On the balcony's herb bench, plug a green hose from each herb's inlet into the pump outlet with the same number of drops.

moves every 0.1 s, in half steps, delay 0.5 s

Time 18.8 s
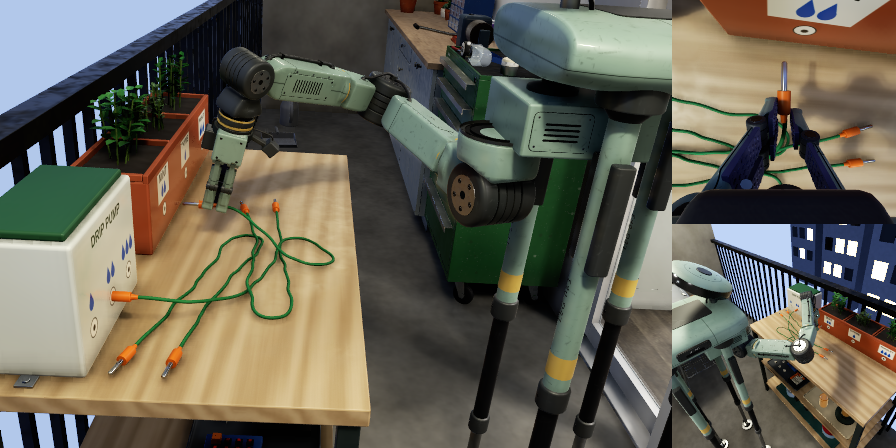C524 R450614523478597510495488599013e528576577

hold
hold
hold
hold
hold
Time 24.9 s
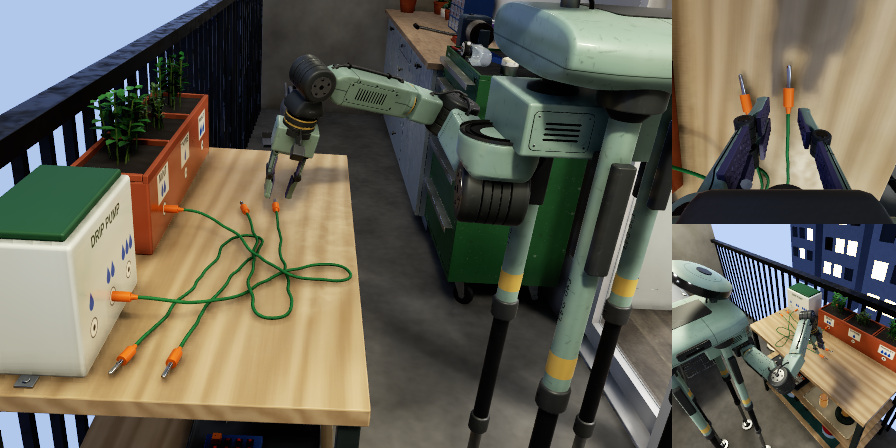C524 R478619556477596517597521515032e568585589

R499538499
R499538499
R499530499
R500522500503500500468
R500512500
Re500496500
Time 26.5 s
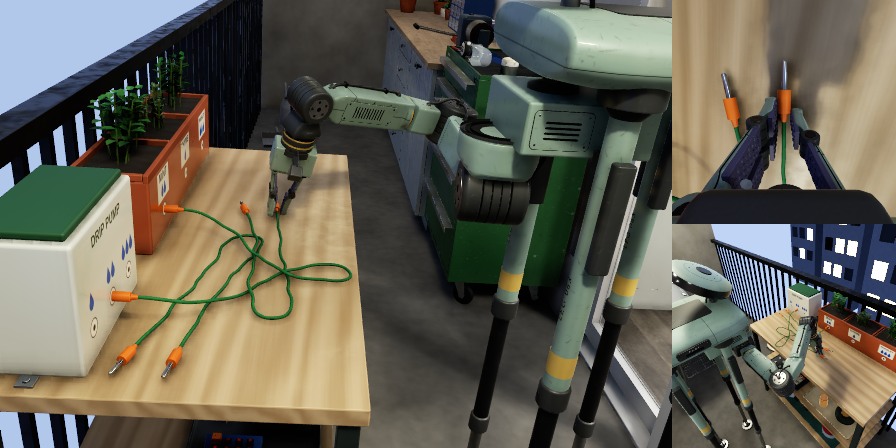C524 R478629556477596518597521514014e568589589

R492416464506468503500e484458497
R488416441509460505500e473456494
R483426420509456508500e460458491
R481446405509456508500e447468490
R477462396507456507500e437472486
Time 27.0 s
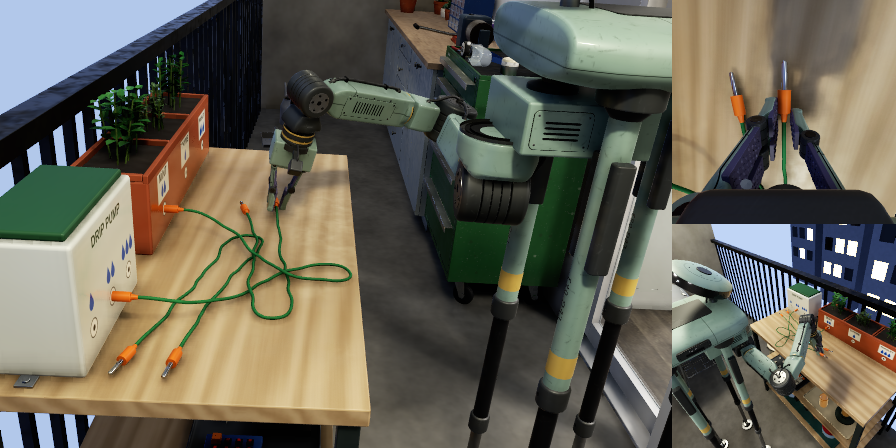C524 R478624555476596518596521517013e568588589

R474478391506456505500e428480484
R473488387506454503500e420482479
R474494385506454503500e415482472
R473498387504456501500e413488468
R470502387504454498500e411486461
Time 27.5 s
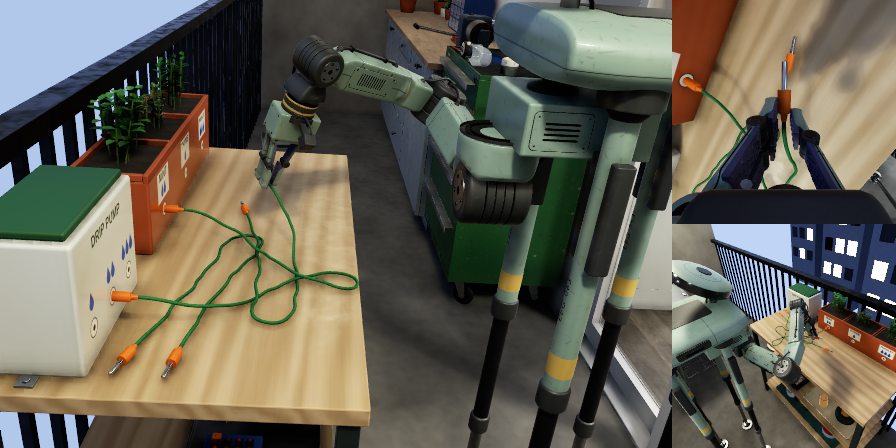C524 R474606537465593515583523551013e559577587

R467508390504456496500
R466516391503456494500
R463522394502456491500
R458530400502454486500e413512441
R454536408502456483500e417516437
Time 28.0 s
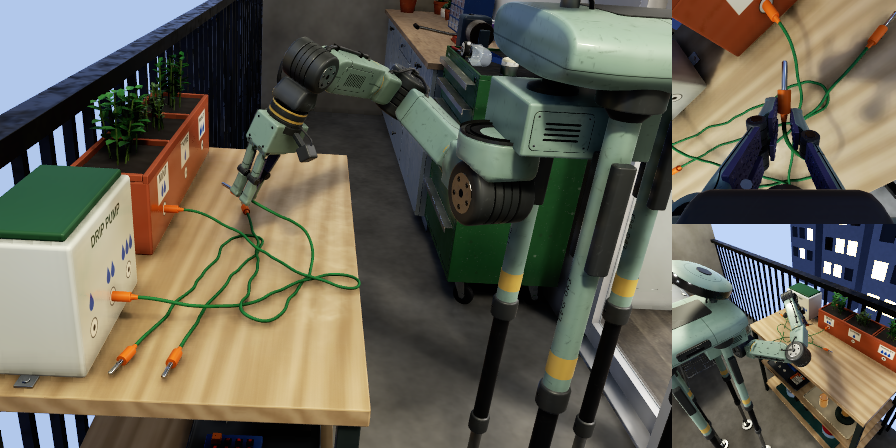C524 R467603507460591504555521581013e538572581

R450544421501458484500e427526440
R450546433499462489500e439532445
R459540455498474493500e461528465
R473528476499488499500
R485514492
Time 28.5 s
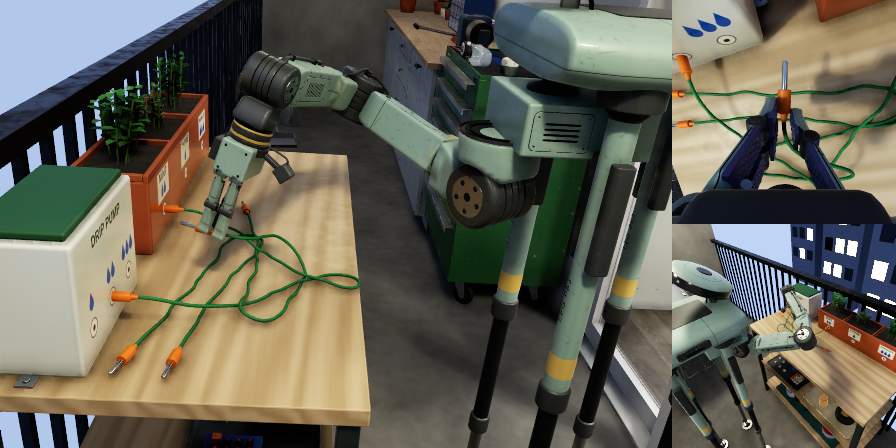C524 R457609480469595493521514597013e514572567

hold
hold
hold
hold
hold
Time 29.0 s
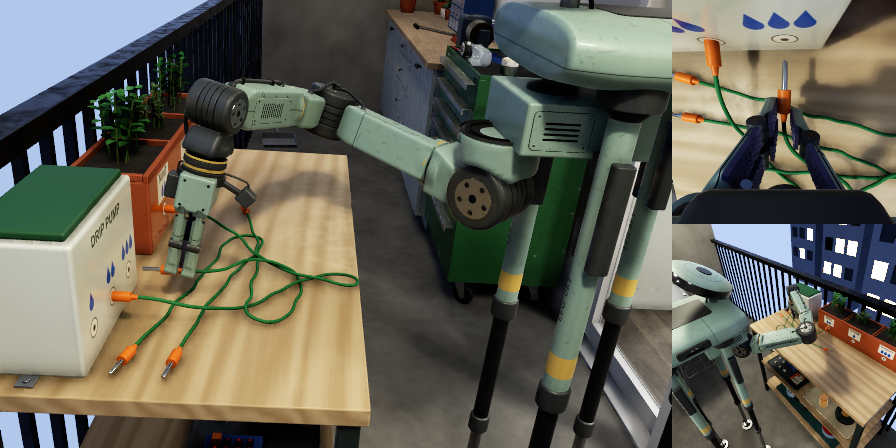C524 R447618467479597487498513599013e501577554

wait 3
R487500502
R476498503500498500500
R472500502
R473500500
R474500499
R473500500500502503500
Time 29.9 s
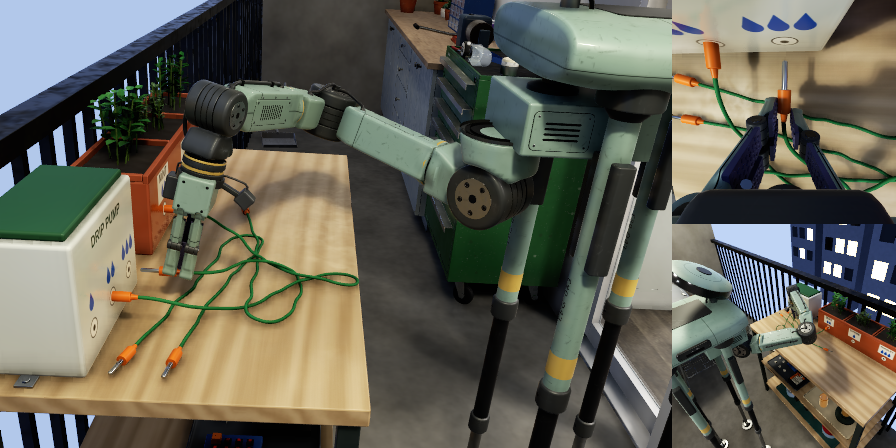C524 R447618467479597486498514599013e501578554

R475502501
R475502501499502504500
R473502503499502507500
R473502503
R469502502
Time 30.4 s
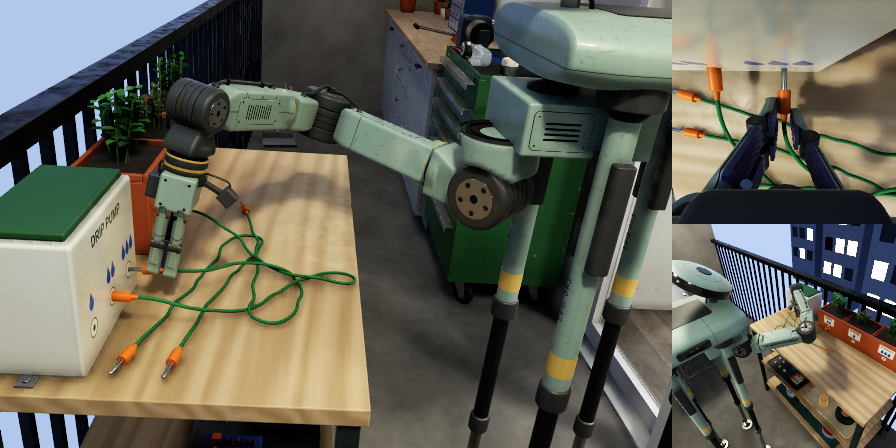C524 R440618468479597486498513599013e499579552

R465502503e498494496
R460504502499504510500
R456504504
R465502503
hold
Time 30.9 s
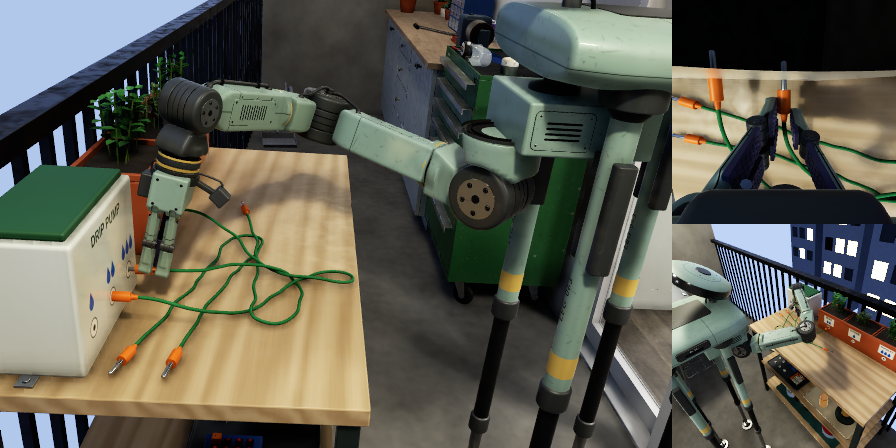C524 R438618468479597486498513599013e498579550

hold
R485502502500502506500
R493500502500500503500
R499500501500500500500
R501500501
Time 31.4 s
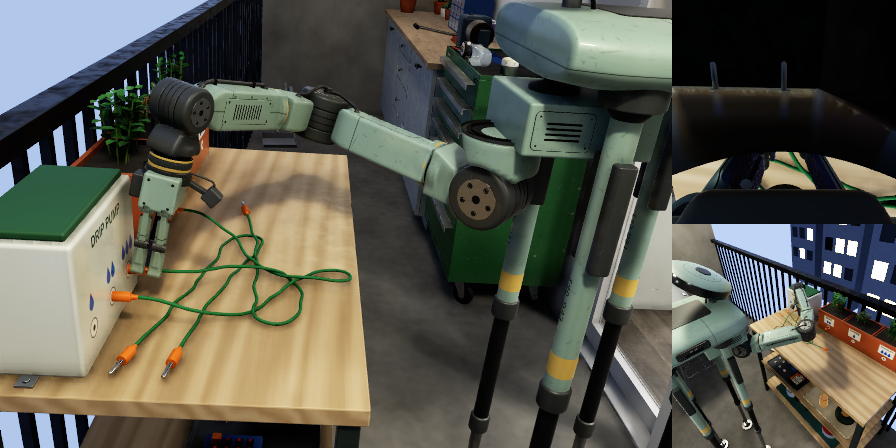C524 R435618467479597486498513599013e497579549

R504500501
hold
hold
R504500501501500499518
hold
hold
